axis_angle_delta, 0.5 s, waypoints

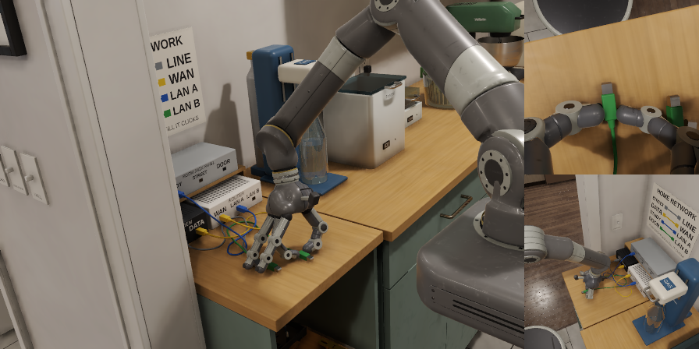R 539 8 6, -28 14 -95, 22 97 8, 12, tips 0 -20 157, 30 125 157, 0 15 160, -30 124 157. Base. Camera -203 773 662, 68 -62 -38, -70 -71 -10

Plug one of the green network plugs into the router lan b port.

position: 0.0 0.0 0.5; rotation: 0.94 0.33 0.04 0.3; gripper: 0.0; thumb: 0.0 1.1 -0.6; index: 0.0 -1.5 1.2; middle: 0.0 -1.7 -1.0; ring: 0.0 -1.4 1.1
